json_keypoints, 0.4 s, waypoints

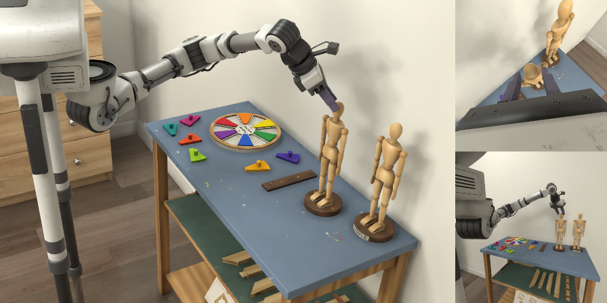R 841 -124 331, 63 -14 -77, -22 -98 0, 41. Base. Camera 280 -1339 993, 20 82 -53, 98 -21 4
{"arm": {"points": [766.2, -106.9, 423.5, 847.9, -93.7, 331.3, 834.7, -153.3, 331.3]}, "base": [0.0, 0.0, 0.000]}

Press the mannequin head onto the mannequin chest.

{"arm": {"points": [725.5, -97.7, 469.0, 807.1, -84.7, 376.8, 794.0, -144.3, 377.0]}, "base": [-0.2, -0.5, 0.000]}
